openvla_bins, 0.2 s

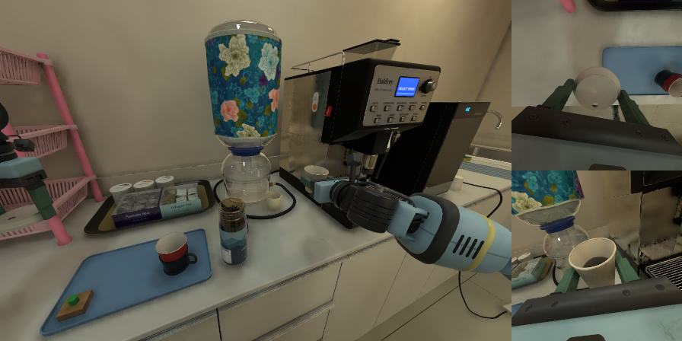R 181 25 531, -22 -24 95, 97 -8 21, 58. L -499 95 367, 0 93 37, 99 -5 12, 81. Base. Head -17 22. Camera 434, 0 -93 -38

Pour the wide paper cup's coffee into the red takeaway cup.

92 120 111 128 119 126 132 128 128 128 128 128 128 183 128 128 128 128 128
